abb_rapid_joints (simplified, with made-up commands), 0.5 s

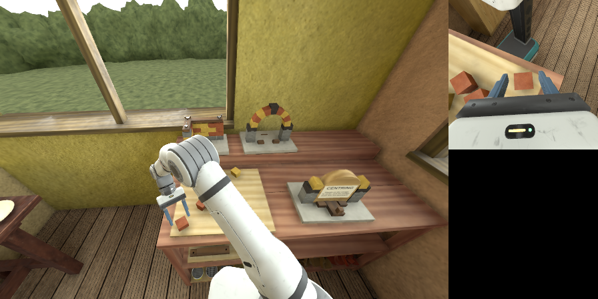R joints -53 51 86 8 83 8, 321 399 88, -49 -42 -77, -65 76 1, 65. Torso joints 531. Base. Head 8 39. Camera 8 162 753, 77 10 -63, 13 -99 0
MoveAbsJ [-53.0,51.0,85.8,8.3,82.6,8.2], v10, fine, tool0;
g_MoveTo 64.7;
Set_torso [531.0];
Set_base [0.0,0.0,0.0];
Set_head [7.7,39.4];

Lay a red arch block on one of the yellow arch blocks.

MoveAbsJ [-52.8,52.9,85.7,8.1,80.8,7.8], v30, fine, tool0;
Set_base [0.2,0.0,0.0];
